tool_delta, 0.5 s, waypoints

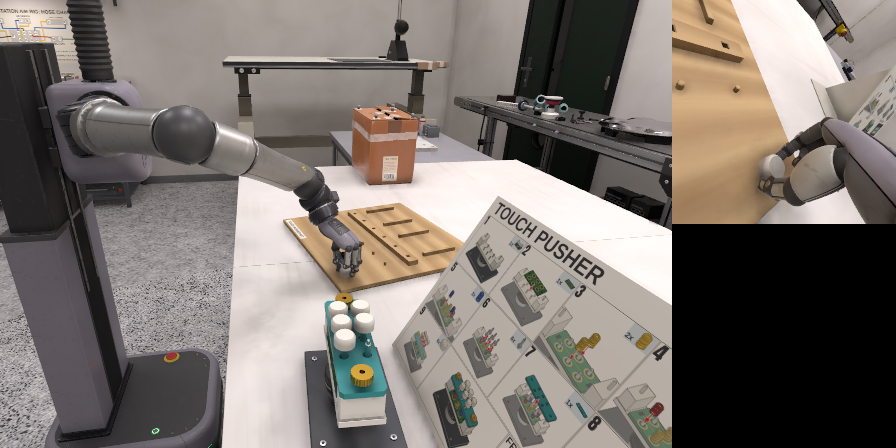R 29 454 812, 0 100 0, 78 0 -63, 13, tips 12 21 105, 12 55 106, 5 37 62, -8 34 55. Base. Camera 1220, 1 39 92, 100 -2 0

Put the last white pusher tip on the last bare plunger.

R481518446500500500487t501510497i502491497m500500494r500500496 B500500500
